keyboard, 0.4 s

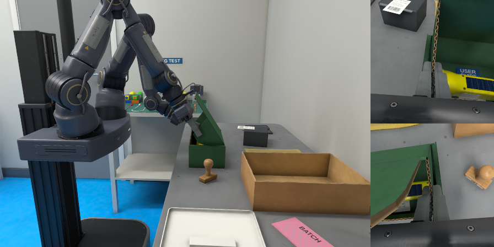R 48 259 890, 54 84 -4, -10 2 -99, 2. L 52 279 1089, 88 47 -4, -4 -2 -100, 2. Camera 395, 0 24 97, 100 0 0

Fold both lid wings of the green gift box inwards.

R> a3 f6 k1 q2 l4 z20 L> a2 f7 w2 i1 e1 l3 x2
